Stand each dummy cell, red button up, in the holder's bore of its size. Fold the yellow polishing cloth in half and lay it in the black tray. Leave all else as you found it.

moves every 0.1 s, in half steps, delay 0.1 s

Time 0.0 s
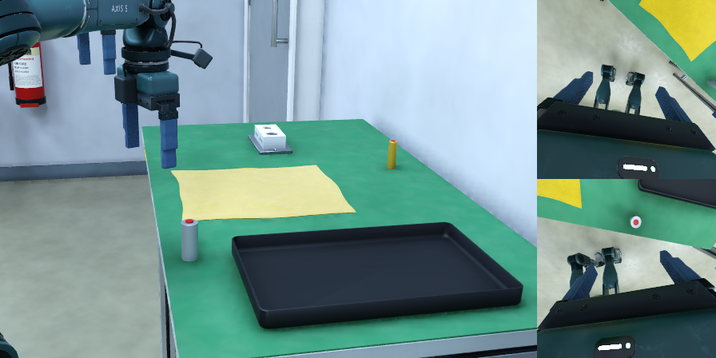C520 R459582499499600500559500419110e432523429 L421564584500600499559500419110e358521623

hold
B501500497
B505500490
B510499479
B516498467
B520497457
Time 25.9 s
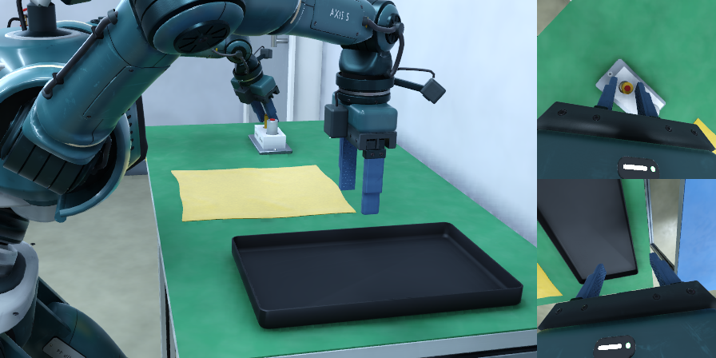C520 R533582458500600500522500403072e486513400 L503611666534588533569500428033e412558632

hold
hold
hold
L500496500
L500480500
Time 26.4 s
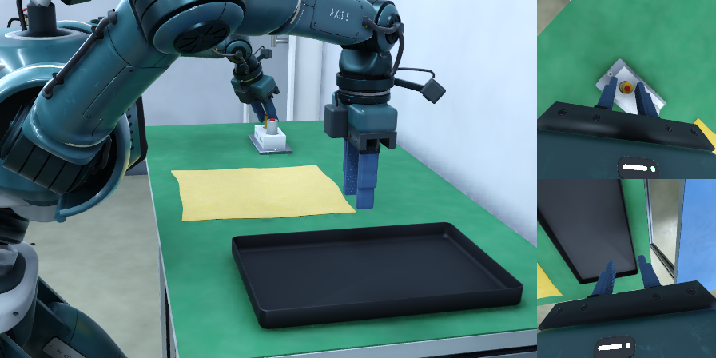C520 R533582458500600500522500403040e486513400 L503611666533588533569500428033e412558632

L500460498500500500508
L498442491500498500500
L492438482498492502500
L486456470493482505500
L482480459488474508500
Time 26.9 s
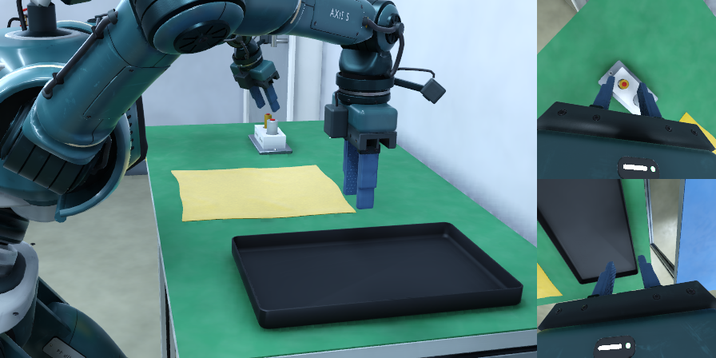C520 R533582458500600500522500403040e486513400 L503600664533589533571500430041e412557632

L478500448488470510500
L477504444486468509500
L476506442486466509500e509488498
L478506440486466509500
L480506439486468507500
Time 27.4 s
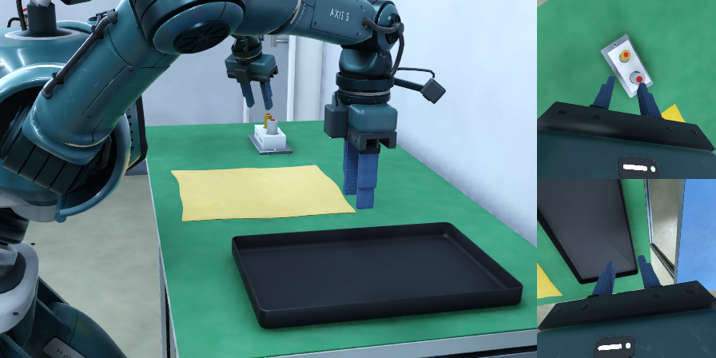C520 R533582458500600500522500403040e486513400 L497598651518594529587499451041e414556632

L481508437484468507500
L486506433484468507500
L488504430485468505500
L493504427483468503500
L495506427482468500500
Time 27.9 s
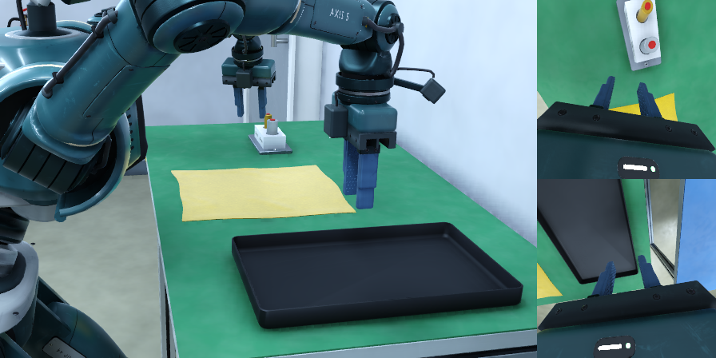C520 R533582458500600500522500403040e486513400 L493600634505598520598500479041e417554632

L496506425482468500500
L498504426484468501500
L499502428484468501500
L500504433485470501500e517488497
L501504449487478501500
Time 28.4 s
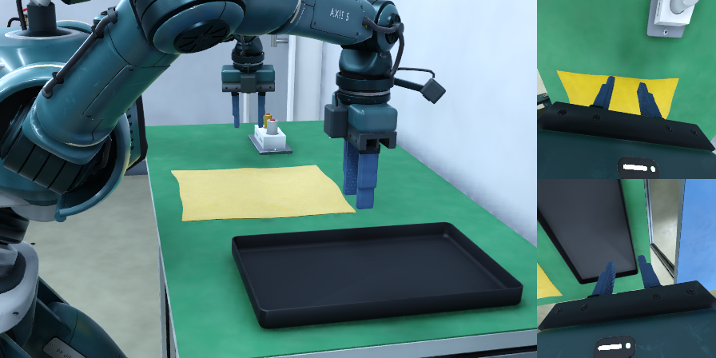C520 R533582458500600500522500403040e486513400 L493601615501600507600498508041e421553632

L500502463492484500500
L500502482
hold
L500500500
hold
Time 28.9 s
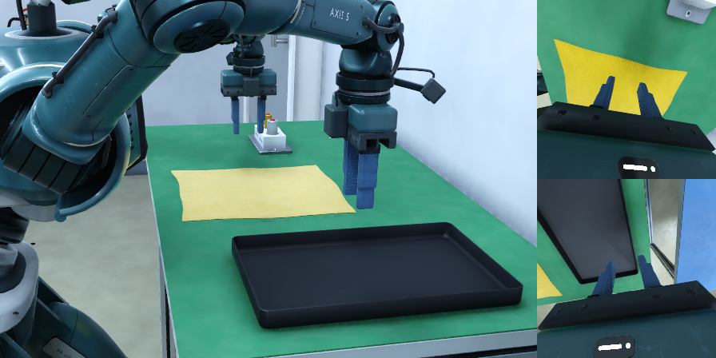C520 R533582458500600500522500403040e486513400 L493601607500600501598500520041e423551631

hold
R500500498
R501498494
R502496490500500498500
R503494484503498497500e486498489
R505494478503498497500e483496486
R506492473503498495500e479498483
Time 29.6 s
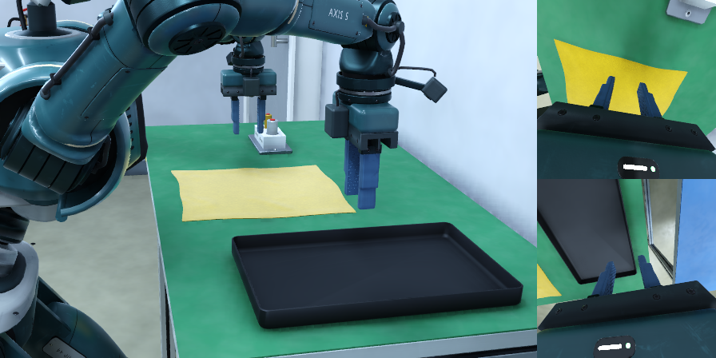C520 R533581456501600501523500403040e485513399 L493601607500600501598500520041e422551631

R507492469503498495500e476500480
R506490464503496495500e471502475
R504490460506496493500e467502472
R505490456506494491500e464504470
R504492454506494491500e462508467
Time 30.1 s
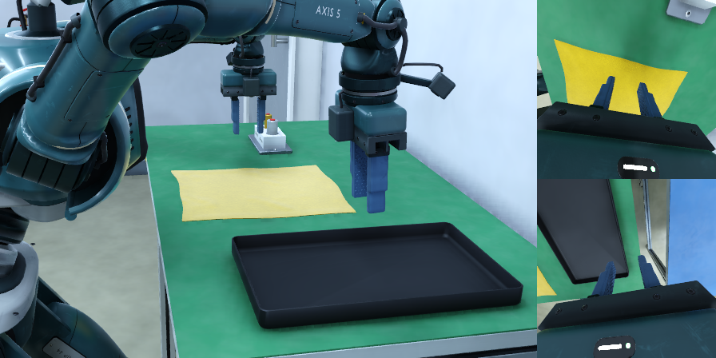C520 R535579447506600505526503403040e478513393 L493601607500600501598500520041e422551631

R502494453508492491500e459514464
R500496453510490492500e457518464
R498498454510490490500e457522464
R497500456511488488500e457526462
R496506462513486488500e459532463
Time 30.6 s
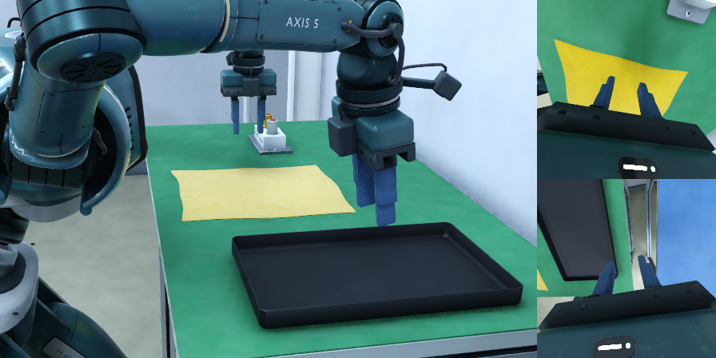C520 R535577435514598514533508406040e467517383 L493601607500600501598500520041e422551631

R497510469513482488500e461540463
R495514474515480487500e464546466
R496516483516478485500e466550466
R495520493516474483500e474554470
R497522505516472483500e481558473
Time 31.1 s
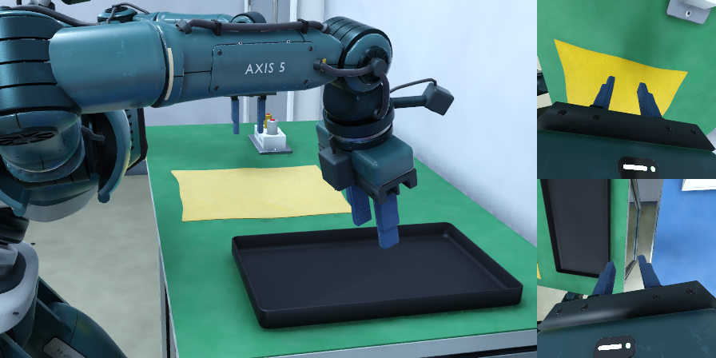C520 R534580428522593530550516415040e457528374 L493601607500600501598500520041e422551631

R498524518516470481500e489564477
R498524526516470481500e496566481
R497524532516472485500e503564484
R494526536514476491500e510558490
R494528540513478497500e518556494
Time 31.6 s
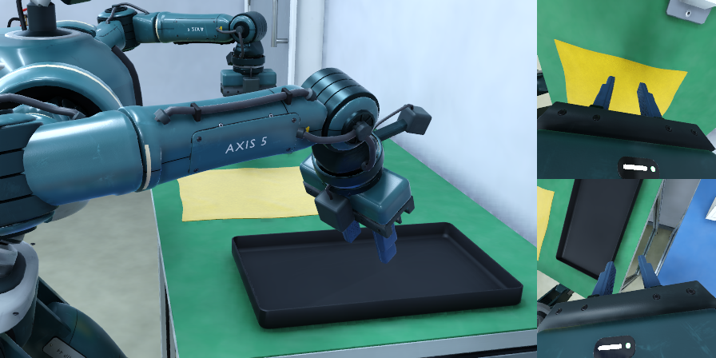C520 R533586432525583550573518433040e454545368 L493601607500600501598500520041e422551631

R491526541512480501500e527556498
R490524547512480503500e531550500
R489522553508478502500
R487522559506476501500
R487518561504474499500e548534512
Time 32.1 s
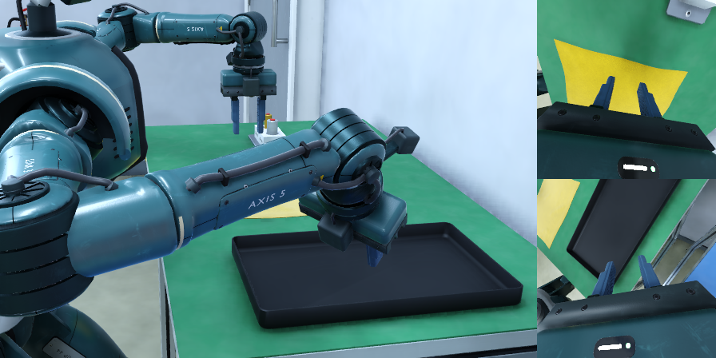C520 R531592444515577562584523451040e461558368 L493601607500600501598500520041e422551631

R487514561500472498500e550516517 Le500496498
R485510560497470497500e553504520 Le500498498
R483508558495470497500e555500522
R482510555493468496500e554494524 Le498500500
R482510547489470496500e550484525 Le498498500
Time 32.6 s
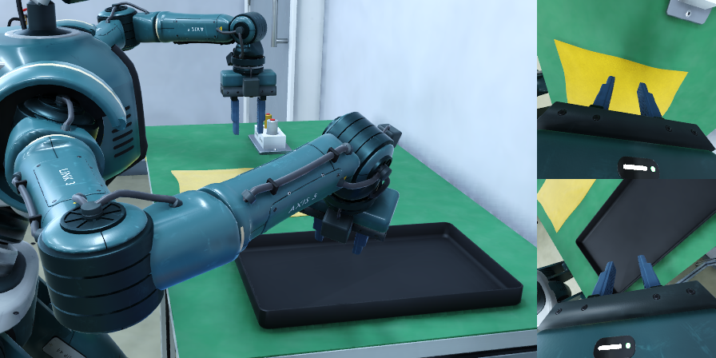C520 R527596460500577564594522474040e474563372 L493601607500600501598500520041e422551631

R483508539487472493500e546476526 Le500502500
R483506533485474493500e541472527
R486506526483474492500e537464526
R488508518481476492500e535460528
R492506509479478491500e529456527
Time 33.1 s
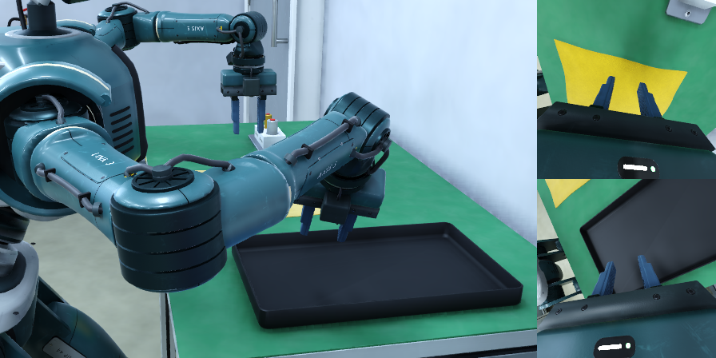C520 R523598469489584553599515497040e486556379 L493601607500600501598500520041e422551631

R493504503477480491500e524454523
R497504495477484491500e517448524
R500504490477486491500e512450521
R501500484477488491500e508452520
R504498480479488491500e504454519
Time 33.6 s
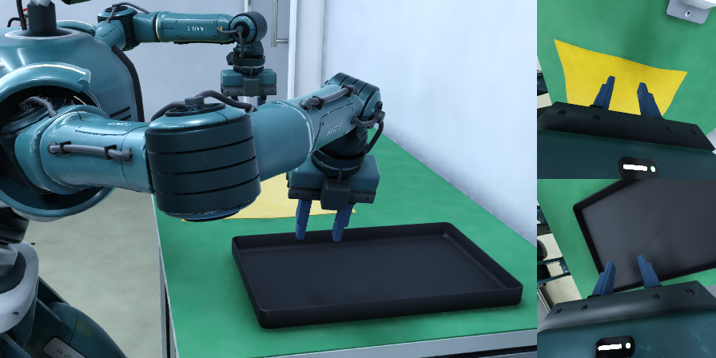C520 R522600470489594533599507511040e491544385 L493601607500600501598500520041e422551631

R507498479479490491500e500452518
R507496475479494493500e498456518
R507494475481496494500e495458515
R507494475483496494500e493462513
R507494475485496493500e491466512
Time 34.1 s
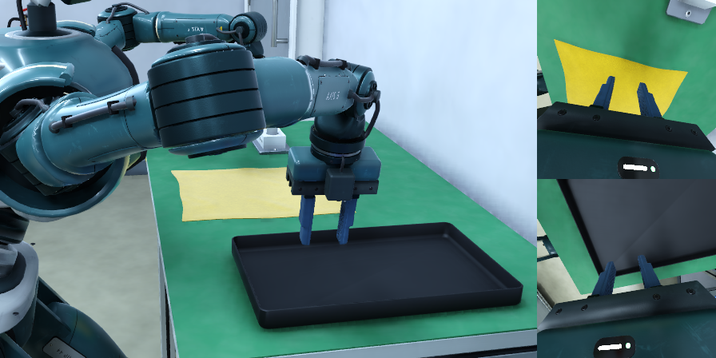C520 R523599464494599515598503518040e491532390 L493601607500600501598500520041e422551631

R507492477487498493500e492470510
R507492479489498496500e492474509
R506494481489500496500e494478509
R505496485491500496500e494482507
R503496488e495488505
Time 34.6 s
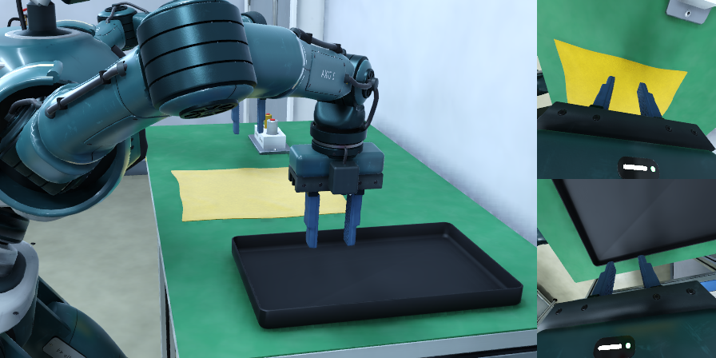C520 R525597458499600503598501520040e489525392 L493601607500600501598500520041e422551631

R502496492496500499500
hold
hold
hold
R496502520e512502511
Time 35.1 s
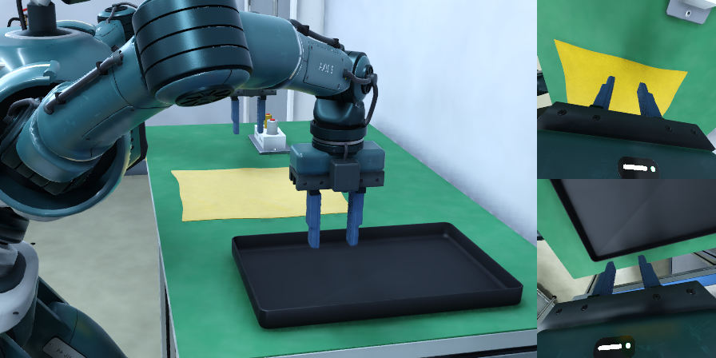C520 R525596456500600500598500520040e488523393 L493601607500600501598500520041e422551631

R491502543e528506524
R485504570e543508540
R481504588e549498560
R479504600e547484578
R477504606e542478589
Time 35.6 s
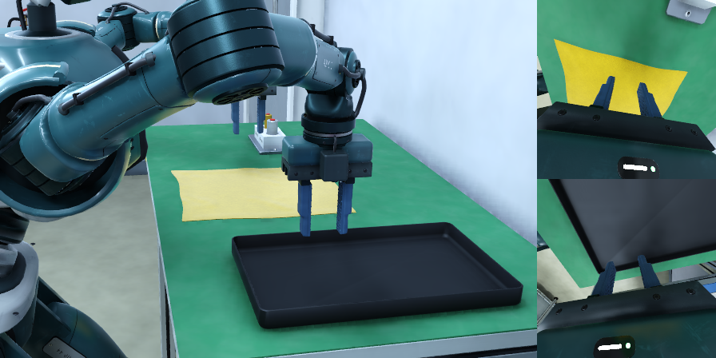C520 R523597469500600500598500520040e496524401 L493601607500600501598500520041e422551631

R475506605e535478593
R475506605e530482598
R477504606e526488598
R477504608e521494601
R477506606e515498601
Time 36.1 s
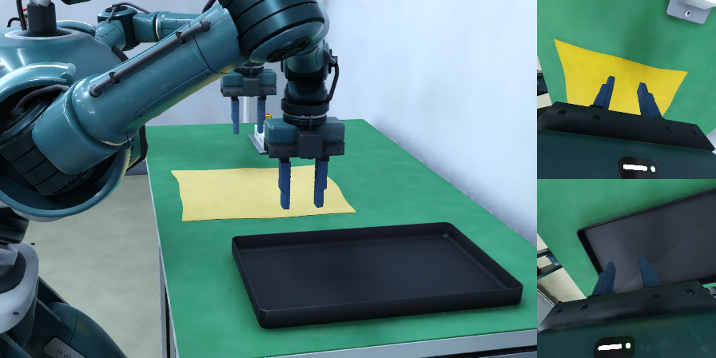C520 R516598496500600499598500520040e505518426 L493601607500600501598500520041e422551631

R475506605e509502600
R478504604e503506599
R477504606e497510600
R477506606e493516599
R476504603e488520596
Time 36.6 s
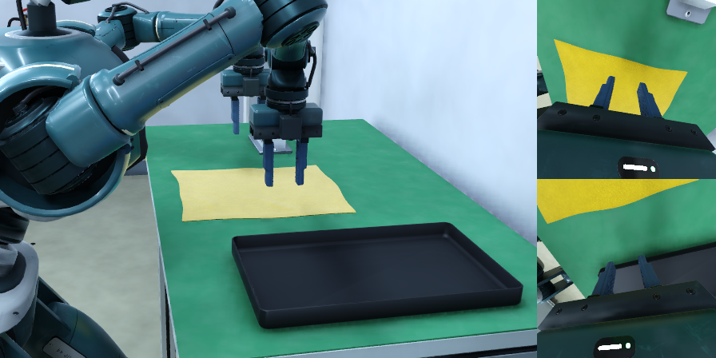C520 R510600524500600499598500519040e507519453 L493601607500600501598500520041e422551631

R479504598e483522590
R480504592e480524584
R485504570e482520564
R489504549e486516544
R495502525e493508521
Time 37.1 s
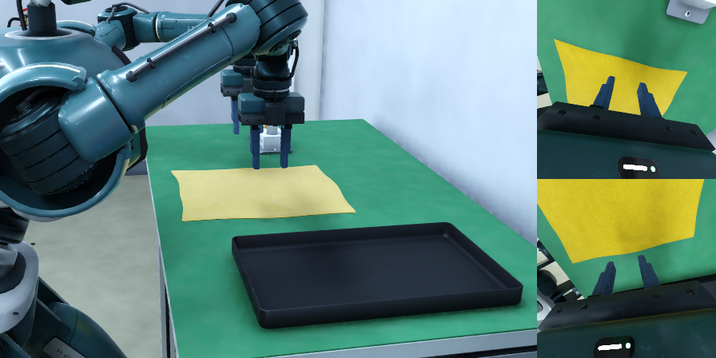C520 R504601548500600499598500520040e502525476 L493601607500600501598500520041e422551631

R498500508e496500507
Re500498500
hold
hold
R500522498500498500500 L498520498
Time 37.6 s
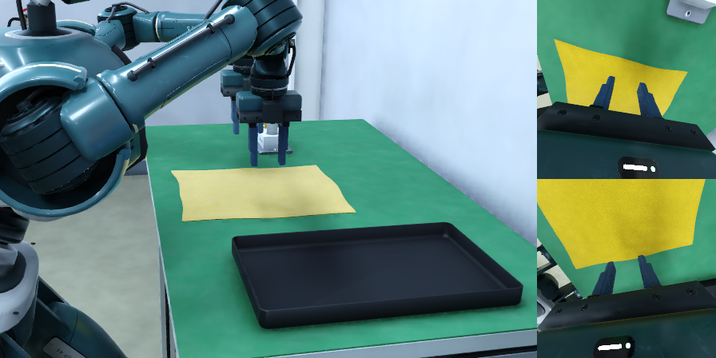C520 R504601551500600500598500520040e501526479 L493601607500600501598500520041e422551631

R501546496 L498544498498498500500
R501572496500498500500 L497572497
R503584497500498500500e510536510 L497584497498498502500
R501580496 L497576497
R500560498 L498558498
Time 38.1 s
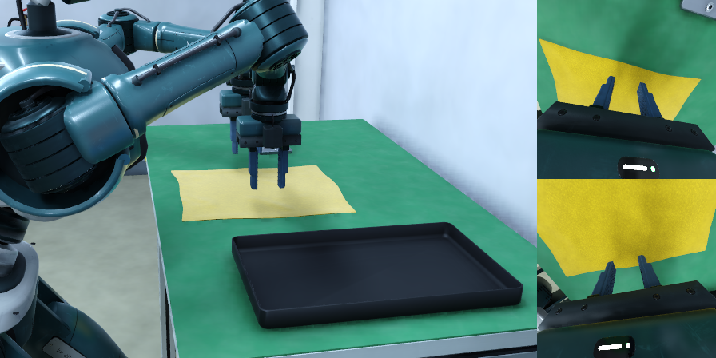C520 R504614550500600500598500521040e503532480 L492614606500600500598500521041e422554632

R500538500e512534503 L498536498
R500524500e511526496 L500522500
Re507514495 L500510500
hold
hold
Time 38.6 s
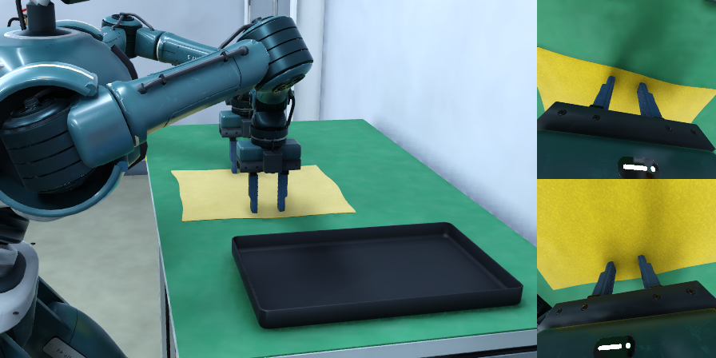C520 R504623550500600500598500521040e506539481 L492623606500600500598500521041e423556632

R500506500500500500495 L500506500500500500495
hold
R502506498500500500495 L500506500500500500495
L502506502500500500495
R504506499500500498495
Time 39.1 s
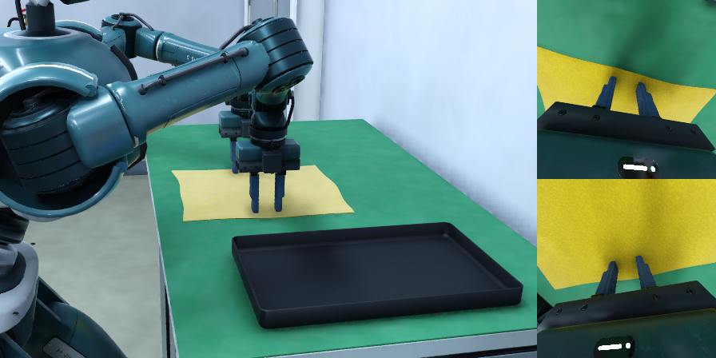C520 R504623550499600500598501521033e506539481 L492623606500600500598500521036e423556632

L502506500498500500495
R504506499498500500495
L500506500500500500495
R504506501500500500495
R504506501500500498500 L500506502500500500495
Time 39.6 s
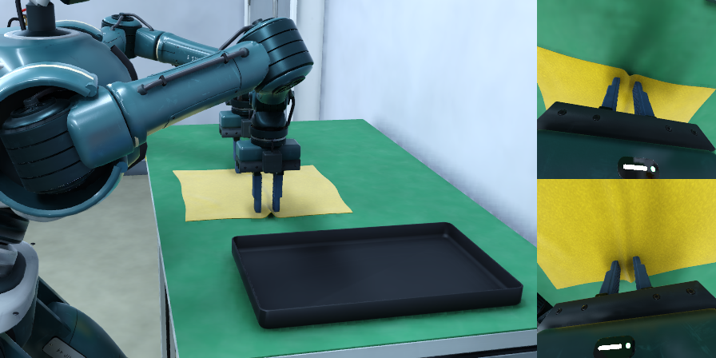C520 R504623550499600500598501521024e506539481 L492623606500600500598500521024e423556632

R502506500500500498495
L500506502500500500495
R502506498500498500495
L500506502500500500495
R504506499498500500497
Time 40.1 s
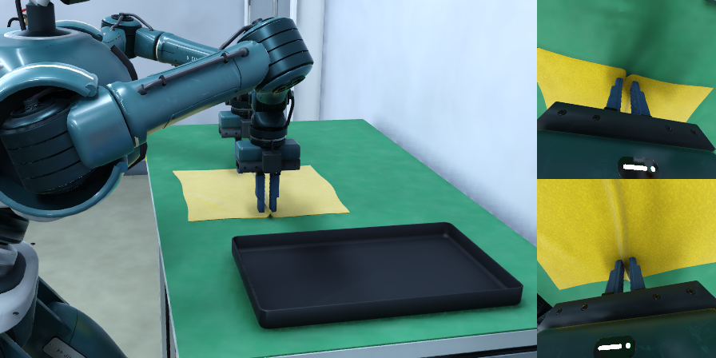C520 R504623550500600500598500522011e506539481 L492623606500600500598500521015e423556632

L500506502498500500497
R502506498500500500497
L500506502500500502497
hold
L500506502500500502497
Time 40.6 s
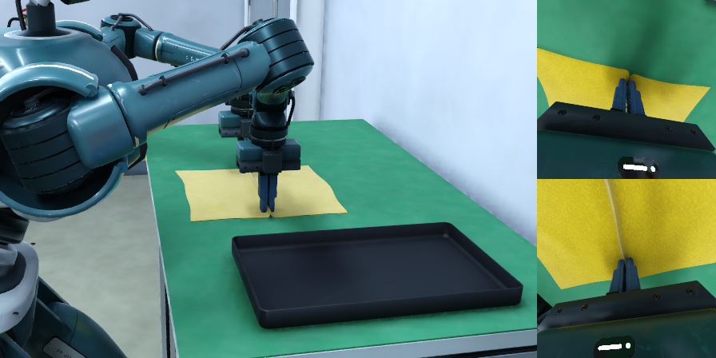C520 R504623550499600501598500522002e506539480 L492623606500600499598500521003e423556632

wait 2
L500506502500500500505
R502504498 L500504502
R502502498 L500502502
R502496498 L500496502
R502488498 L500488502
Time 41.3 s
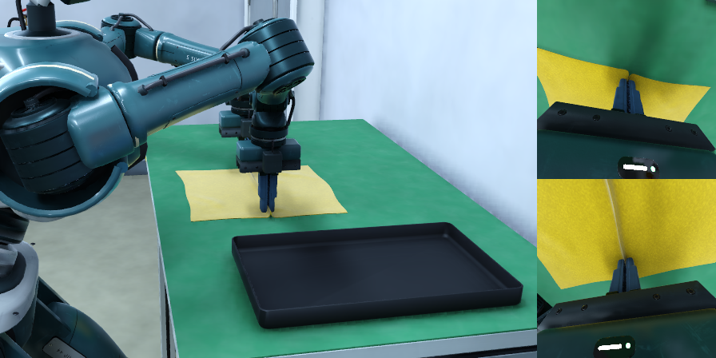C520 R504623550499600501598500522002e506539480 L492623606500600499598500521002e423556632

R500476500 L500476500
R500470500 L500470500
R500478500 L500478500
hold
R500500498
